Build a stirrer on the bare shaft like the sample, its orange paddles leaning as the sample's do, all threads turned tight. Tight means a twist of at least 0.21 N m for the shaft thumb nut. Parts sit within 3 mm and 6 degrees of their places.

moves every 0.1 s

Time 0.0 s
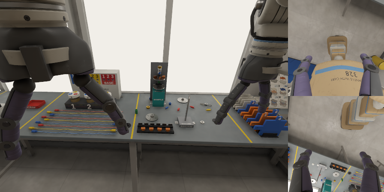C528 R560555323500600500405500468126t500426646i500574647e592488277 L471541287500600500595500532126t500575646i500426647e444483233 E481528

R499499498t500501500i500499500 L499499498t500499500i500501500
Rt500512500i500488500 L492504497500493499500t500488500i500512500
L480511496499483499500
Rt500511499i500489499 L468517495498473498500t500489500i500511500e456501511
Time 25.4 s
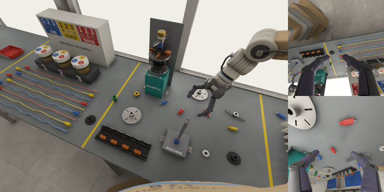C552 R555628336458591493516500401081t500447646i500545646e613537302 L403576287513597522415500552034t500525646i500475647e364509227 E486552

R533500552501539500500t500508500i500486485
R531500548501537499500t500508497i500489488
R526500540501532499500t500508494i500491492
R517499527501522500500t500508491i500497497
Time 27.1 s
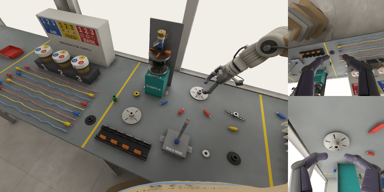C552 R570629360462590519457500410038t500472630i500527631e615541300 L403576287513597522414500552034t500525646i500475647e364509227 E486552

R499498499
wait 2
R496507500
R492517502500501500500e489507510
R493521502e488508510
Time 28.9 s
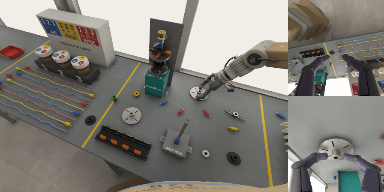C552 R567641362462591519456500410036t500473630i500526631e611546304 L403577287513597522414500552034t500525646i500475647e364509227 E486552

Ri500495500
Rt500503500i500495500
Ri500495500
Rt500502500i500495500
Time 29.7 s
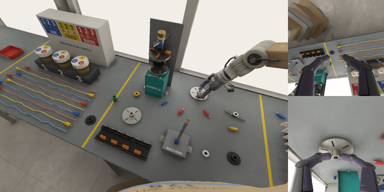C552 R567641362462591519456500410020t500482631i500518631e611546304 L403577287513597522414500552034t500525646i500475647e364509227 E486552

Rt500505496i500488494
Rt500511492i500477487
Rt500516489i500471480
Ri500473481
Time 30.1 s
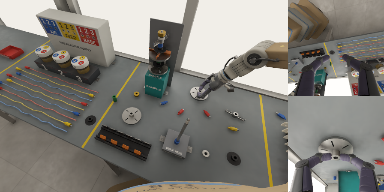C552 R567641362462591519456500410016t500483629i500516630e611546304 L403577287513597522414500552034t500525646i500475647e364509227 E486552

R499493498t500517489i500472481
R498484495
R494472486500498500500
R490463472500495500500
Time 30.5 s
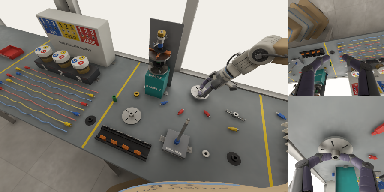C552 R566634358462591518457500410016t500483630i500515631e613543301 L403577287513597522415500552034t500525646i500475647e364509226 E486552

R486458462500491500500
R484457458500487500500
R483457457500482500500
R483457456499477500500
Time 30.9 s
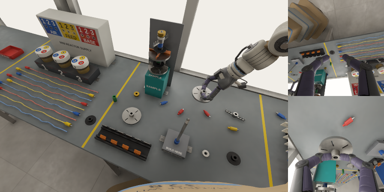C552 R559617341459591511477501403016t500483630i500515631e621537294 L403577287513597522414500552034t500525646i500475647e364509227 E486552

R482457455499473500500
R483459456499470500500
R482458455499466500500e495479503
R482459455499462500500
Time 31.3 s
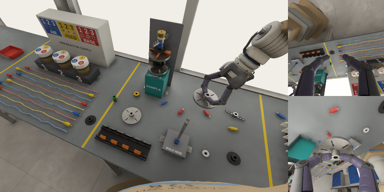C552 R552601323459591492520501402016t500483630i500515631e622530292 L403577287513597522414500552034t500525646i500475647e364509227 E486552

R482460456499459500500
R483461456499456500500
R483464456499455500500
R483467457499455500500e469464515
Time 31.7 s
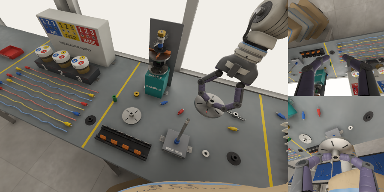C552 R545586304471591470573500431016t500483630i500515631e615520297 L403577287513597522414500552034t500525646i500475647e364509227 E486552

R485473460499457500500e467463512
R489481463499461500500e468470510
R493493470499467500500e472483512
R498506480499472500500e475492513
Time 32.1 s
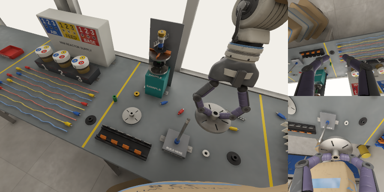C552 R542581291491591460597500477016t500483630i500515631e603509301 L403577287513597522414500552034t500525646i500475647e364509227 E486552

R501511489499480500500e481498511
Re491501506
R501500498500497501500
R501498499
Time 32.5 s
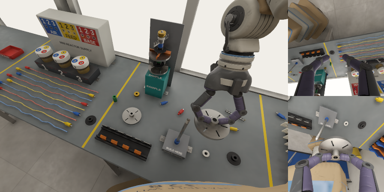C552 R542584289496591458600500491016t500483630i500515631e598508304 L403577287513597522415500552034t500525646i500475647e364509227 E486552

hold
hold
R488499505
R476500510
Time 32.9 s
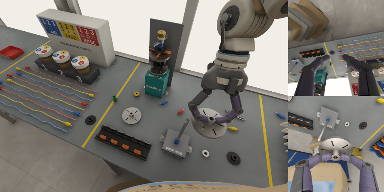C552 R539585291496591458600500490016t500483630i500515631e597508305 L403577287513597522414500552034t500525646i500475647e364509227 E486552

R470502513
R472504512
R482509507
R493515502
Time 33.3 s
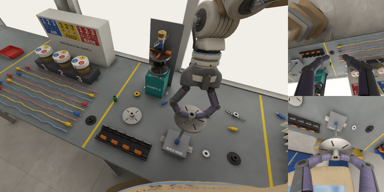C552 R530587295496591458600500491016t500483630i500515631e586509310 L403577287513597522414500552034t500525646i500475647e365509227 E486552

R500524499e494513507
R501532499e494517508
R501538499e494523510
R500543499e492526511
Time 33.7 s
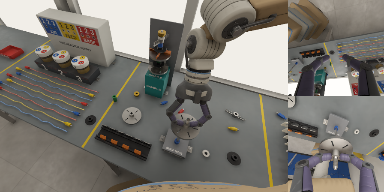C552 R530603295496591458600500490016t500483630i500515631e583516314 L403577287513597522414500552034t500525646i500475647e364509227 E486552

R501545499e490529510
R501543499e490528508
R501543499e490528507
R501540499
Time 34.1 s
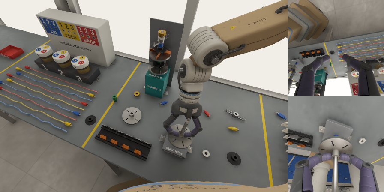C552 R530622295496590458600500491016t500483630i500515631e579528318 L403577287513597522414500552034t500525646i500475647e364509226 E486552

R500530499
R501520499
R501509499
hold
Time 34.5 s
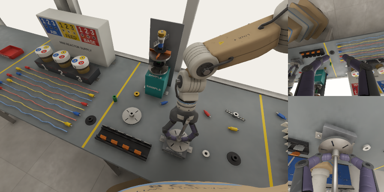C552 R530631295496591458600500490016t500483630i500515631e578535319 L403577287513597522414500552034t500525646i500475647e364509226 E486552

hold
hold
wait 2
R501497500
hold
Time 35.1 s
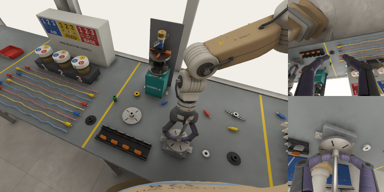C552 R530630295496591458600500490016t500483630i500515631e578535319 L403577287513597522414500552034t500525646i500475647e364509227 E486552

hold
hold
R501500499t500509495i500484491
Rt500500501i500499500
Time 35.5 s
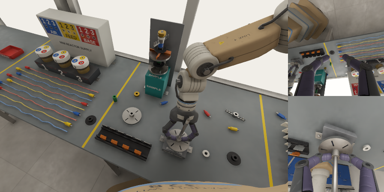C552 R530631295496591458600500490016t500482630i500515631e578535319 L403577287513597522414500552034t500525646i500475647e364509227 E486552

Rt500498500i500502500
Rt500496500i500504500
Rt500491499i500511499
Rt500488500i500512499
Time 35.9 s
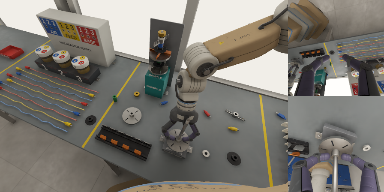C552 R530631295496591458600500490029t500476630i500522631e578535319 L403577287513597522414500552034t500525646i500475647e364509227 E486552

Rt500494500i500508499
R501498500t500499500i500503500
R501490505
R502481511500501500500
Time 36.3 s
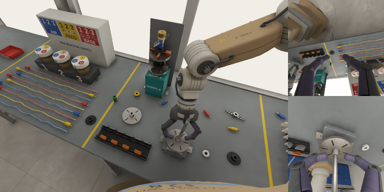C552 R530628297496591458600500490038t500472630i500527631e578534319 L403577287513597522414500552034t500525646i500475647e364509227 E486552

R504471520501510500500
R506465525503521499500
R506456523504530498500
R506448516505536498500
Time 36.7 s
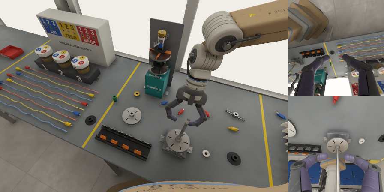C552 R531612306485593466591500458038t500472630i500527631e588526315 L403577287514597522415500552034t500525646i500475647e364509226 E486552

R506443510505540497500e538473477
R506443505504540496500e531474477
R505442502503540496500e523473477
R506444501503539495500e516473478
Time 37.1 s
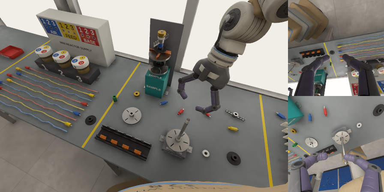C552 R533589309474595484553501415038t500472630i500527631e602515305 L403577287513597522415500552034t500525646i500475647e364509227 E486552

R505452501502533495500e508476483
R504462501501527496500e502481488
R502478500500515498500e500488494
R501492499
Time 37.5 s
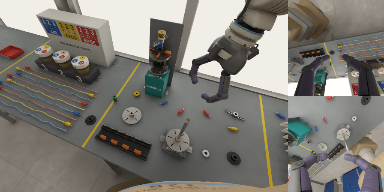C552 R535576310475597494524501403038t500472630i500527631e605507299 L403577287513597522415500552034t500525646i500475647e364509227 E486552

hold
hold
hold
R501499498500500500500
B500503498
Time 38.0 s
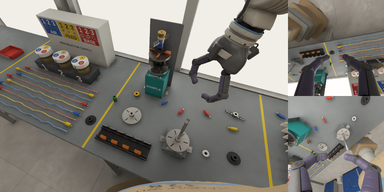C552 R535576310475597494524500403038t500472630i500527631e605507299 L403577287513597522415500552034t500525646i500475647e364509227 E486552

B498511493
B496524486
B494536478
B494546472
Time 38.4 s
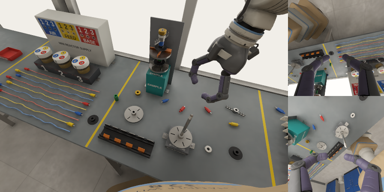C552 R534576310475597494524500403038t500472630i500527631e603507298 L403577287513597522414500552034t500525646i500475647e363509226 E486552

B493554468
B492559465
B492559465
B492557466
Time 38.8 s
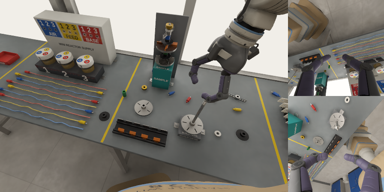C552 R535576310475597494524500403038t500472630i500527631e605507299 L403577287513597522414500552034t500525646i500475647e364509227 E486552

B493550470
B494543474
B495531481
B497519488
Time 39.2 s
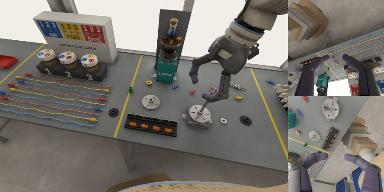C552 R535576310475597494524500403038t500472630i500527631e606507299 L404577288514597522414500552034t500525646i500475647e366509228 E486552

hold
hold
hold
hold
